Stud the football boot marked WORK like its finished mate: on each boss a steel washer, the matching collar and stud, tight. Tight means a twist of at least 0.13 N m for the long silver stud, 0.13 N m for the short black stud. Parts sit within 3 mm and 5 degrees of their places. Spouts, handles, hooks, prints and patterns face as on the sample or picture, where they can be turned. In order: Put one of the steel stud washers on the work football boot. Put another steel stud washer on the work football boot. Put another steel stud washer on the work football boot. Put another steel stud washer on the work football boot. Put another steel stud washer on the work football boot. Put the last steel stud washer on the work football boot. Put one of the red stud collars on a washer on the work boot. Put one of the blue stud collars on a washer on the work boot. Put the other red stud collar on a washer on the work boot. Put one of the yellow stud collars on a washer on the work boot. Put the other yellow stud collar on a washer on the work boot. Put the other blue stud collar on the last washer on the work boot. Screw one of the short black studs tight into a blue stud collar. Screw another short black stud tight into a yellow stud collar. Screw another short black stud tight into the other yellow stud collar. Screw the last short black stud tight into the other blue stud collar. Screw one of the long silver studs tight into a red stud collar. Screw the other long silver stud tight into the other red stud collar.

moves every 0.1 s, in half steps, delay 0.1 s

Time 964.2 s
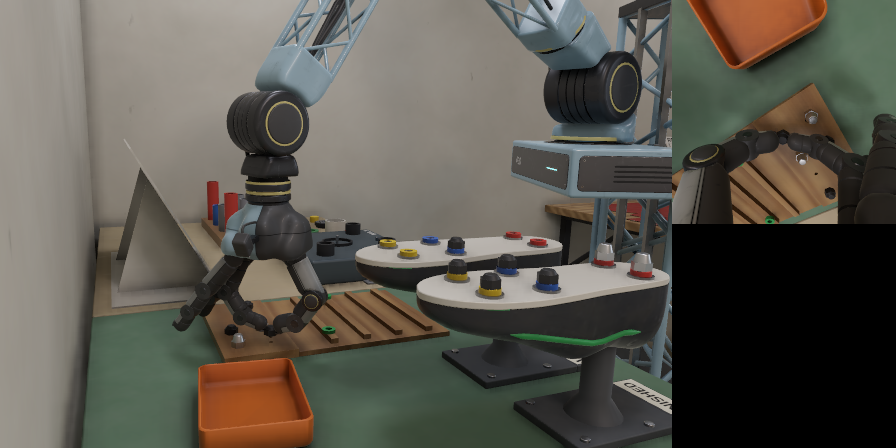C511 R479572438500600500404500528009t500482658i530615665m500514660r470616664e539415481

R527412481i500492505r500492505
R539404472500498500500r500492505
R551404465
R556408459i500495503r500493504
R563416455501498498500e556452507
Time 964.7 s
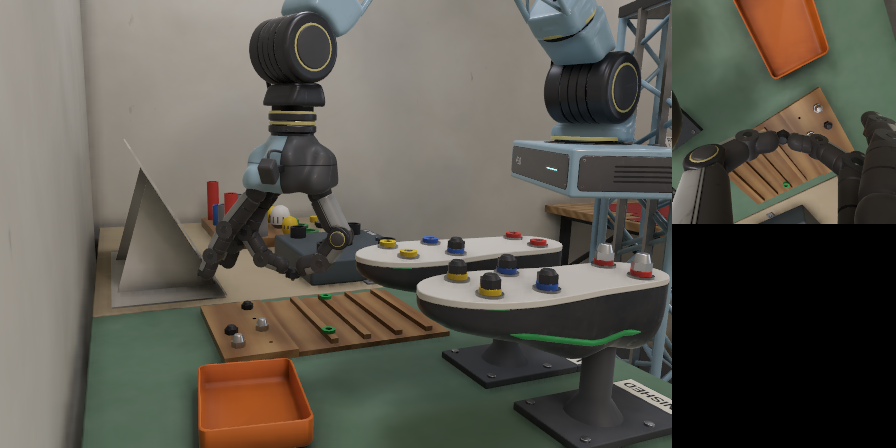C511 R490546430499600500404499528009t500482658i530605671m500514660r470604672e555398484

R567420451i500495503m500495498e554456506
R574430448
R577438443501498498500
R576456445
R570472450500498500500
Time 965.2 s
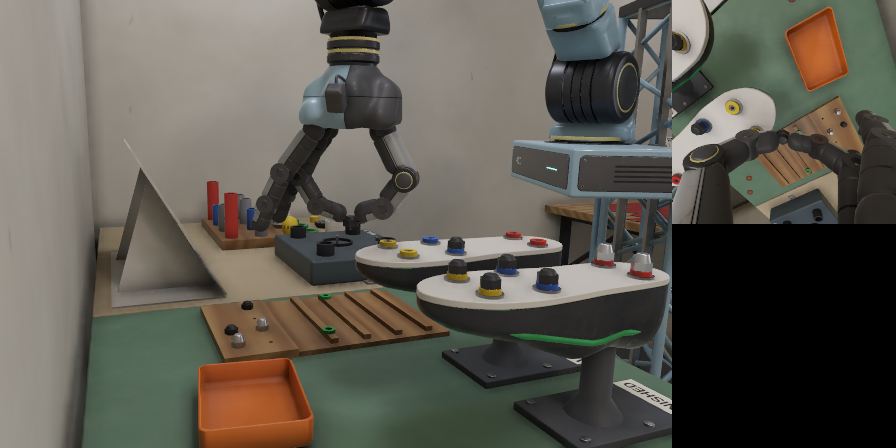C511 R507530417500600500403500526009t500482658i530601674m500514660r470601674e567389484

R559492458
R547506467
R531514479
R519512488
R507506495
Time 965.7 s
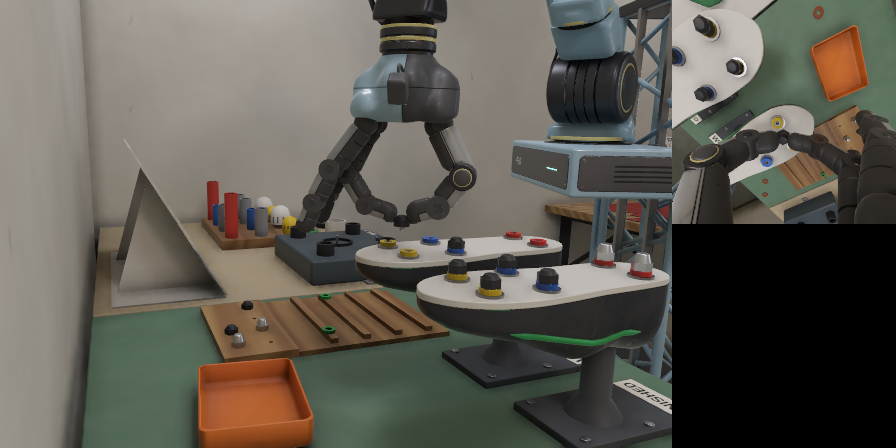C511 R520529408499600500403499525009t500482658i530601674m500515661r470601674e574387480

hold
hold
hold
R504510498
R505520496
R505524496
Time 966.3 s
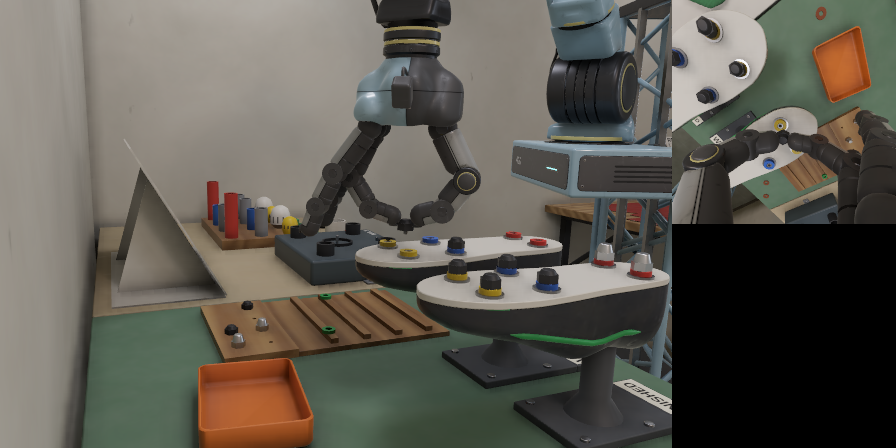C511 R520530407500600500403500525009t500482658i530601674m500515661r470601674e574388479

R504518498
R503512499
R500510500
R500506500500508500500
R500504500500520500500
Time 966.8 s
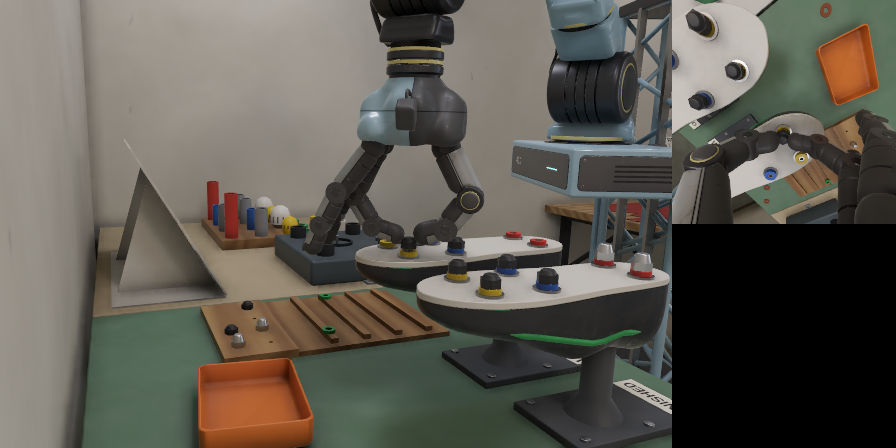C511 R521535407500600500403500526009t500482658i530601674m500514660r470601674e573390477

R500504500500540500500
R500504500500558500500
R502504501500572500500
R502504501500574500500
R502504501500566500500
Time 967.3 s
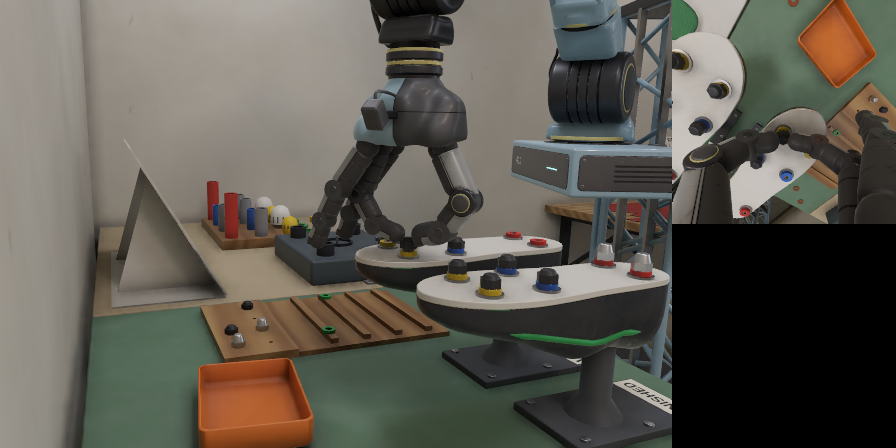C511 R521535407500600500421500561009t500482658i530601674m500515660r470601674e577390474

R502504501500552500500t500503499m500496499
R502502501500530500500t500501500m500498500
R500502500t500499500m500501500
R490500494
R479498488
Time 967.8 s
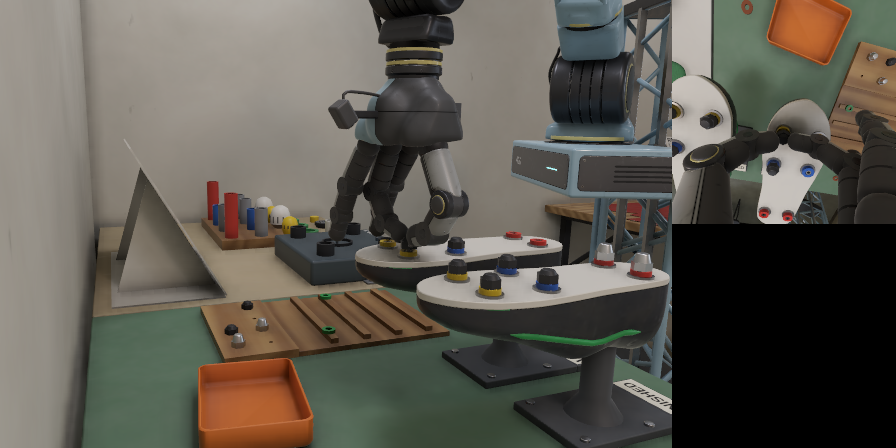C511 R521535407500600500449500586010t500482658i530601674m500515660r470601674e580390471

R476498486i500502499m500501500r500502499
R486498488i500512492m500501500r500512492
R515498495i500516490r500516490
R541498505i500516489r500516489
R545498522i500513490r500512491
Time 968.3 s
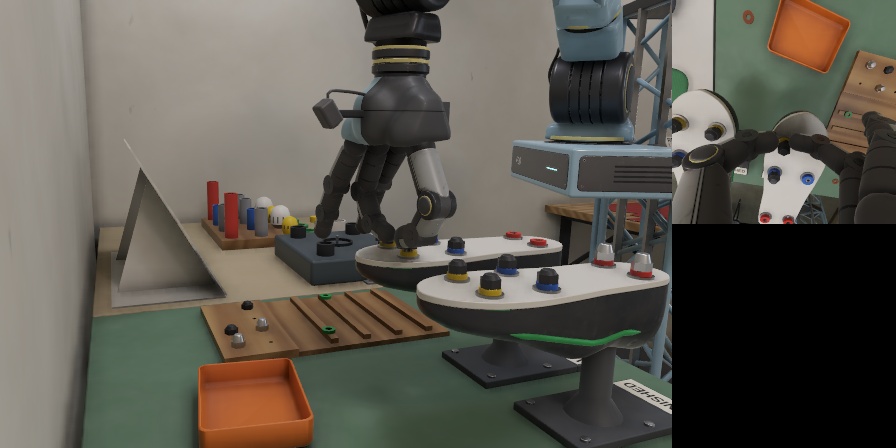C511 R518535404500600500449500586012t500481658i530610668m500516660r470610668e579392470

R537502535r500508494
R500502523m500495498r500505496
R466500506
R457500482i500501499m500499500r500500499
R468500472i500501499r500503497
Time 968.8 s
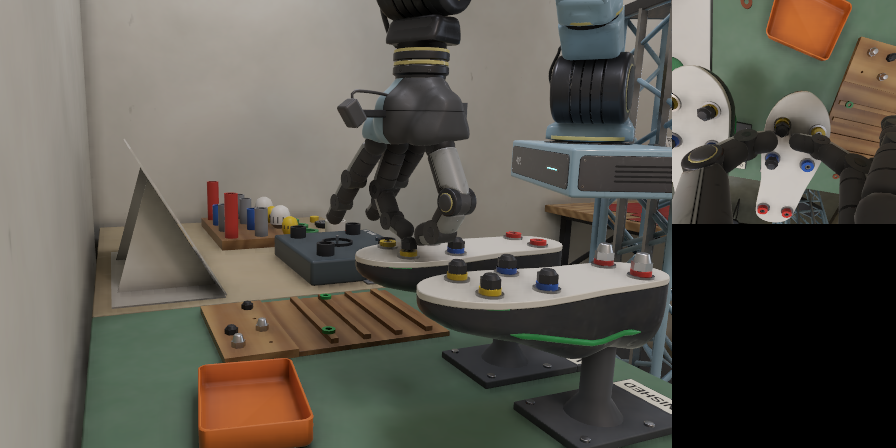C511 R521535408500600500449500586014t500478659i530623658m500516660r470621660e580390472

R500500477t500503498m500501500r500503497
R533500496t500502499i500501499r500503497
R544498521t500501500r500503497
R537500535r500503497
R500502523500502500500m500496498r500503497
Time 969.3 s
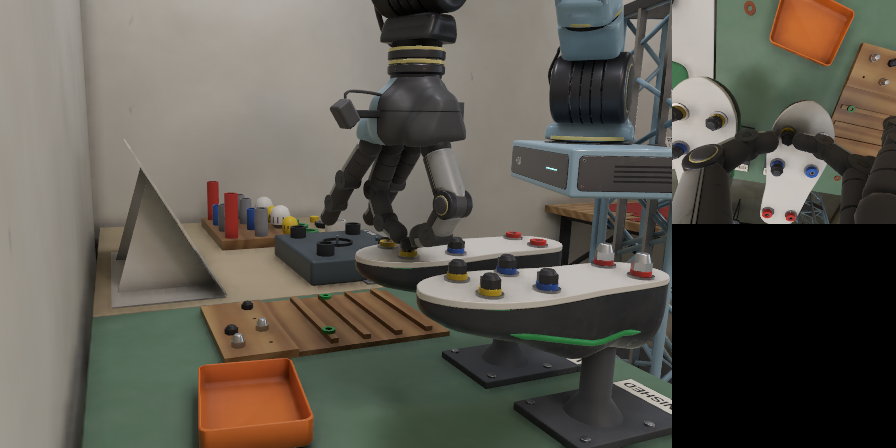C511 R524535407500600500449500586014t500481658i530624657m500519661r470619662e582388472

R467500504m500498499r500503497
R455500481m500499500r500503497
R463502472t500502499r500504497
R499502478
R533498496
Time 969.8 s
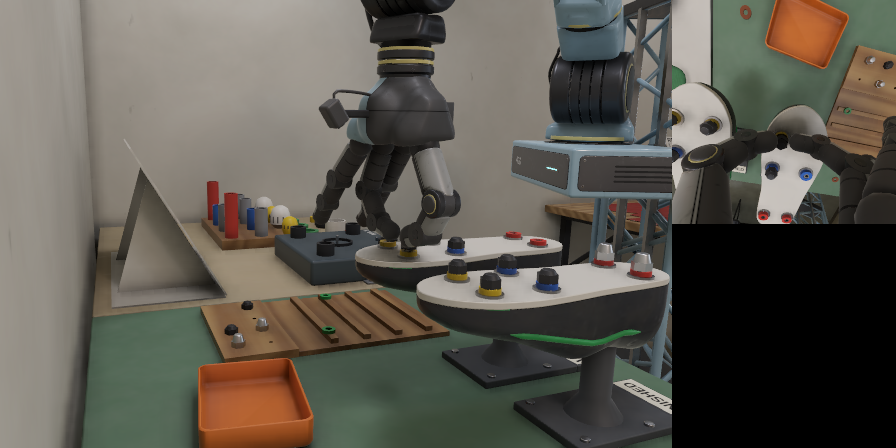C511 R518535406500600500449500586013t500480659i530624657m500516660r470616664e579391470

R544498521r500505496
R536500534r500505496
R500502523m500496499r500504496
R467500504
R457500482r500503497
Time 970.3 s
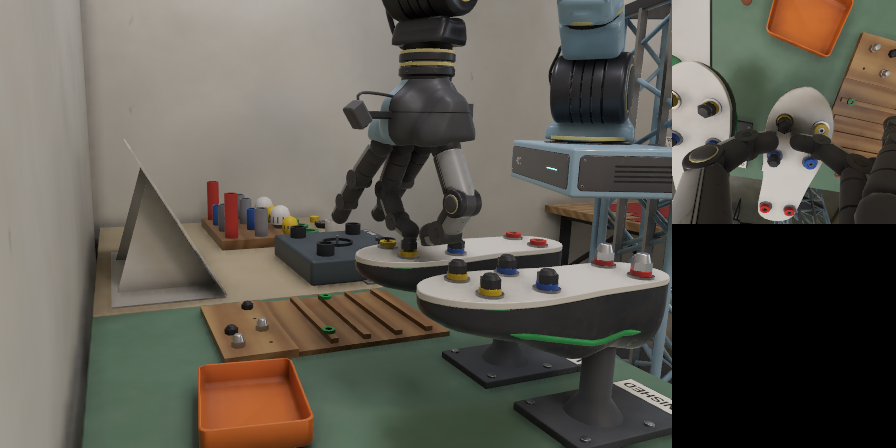C511 R523535409500600500449500586013t500480658i530624657m500516660r470622659e581389472

R464502470m500501500r500503497
R499500478m500501500
R533500496
R544498521
R538500534m500496499r500503497
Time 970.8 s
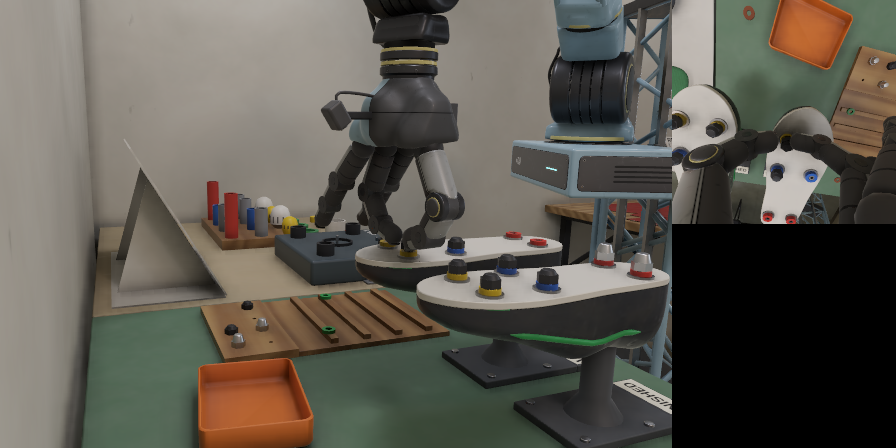C511 R522535405500600500450500586016t500481658i530624657m500521661r470621661e582390471

R523502525
R507500511
Rr500503497
hold
R496500500r500503497
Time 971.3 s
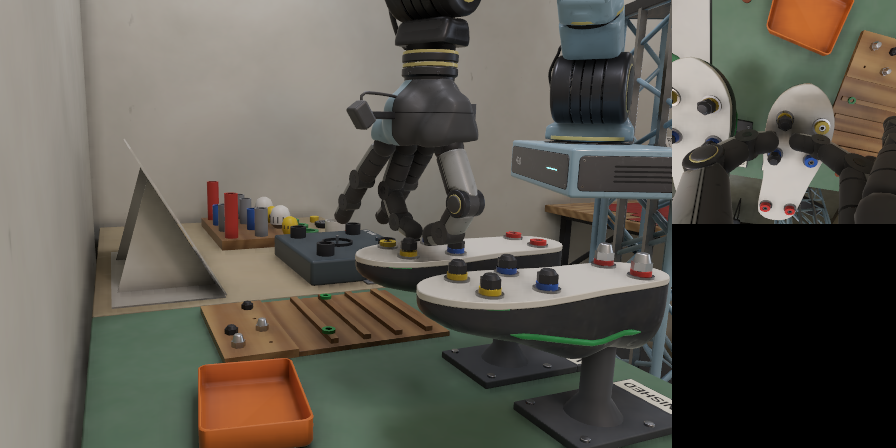C511 R526535409500600500450500586012t500481658i530624657m500516660r470619662e583388473

R477500500r500506495
R458498497
R455498481r500505496
R463500472r500503497
R499502478t500504498
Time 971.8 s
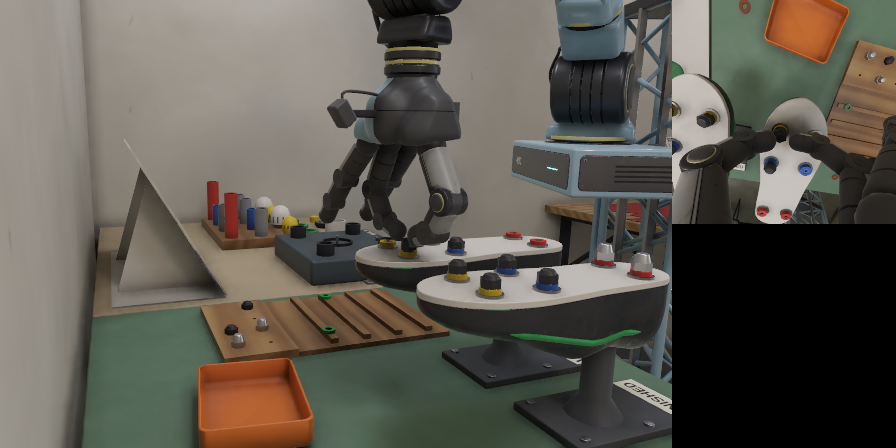C511 R519535407500600500449500586014t500479659i530624657m500516660r470623658e579391470

R533500496t500502499
R544498521
R536498534m500498499
R500500523m500497498
R467500504m500499499
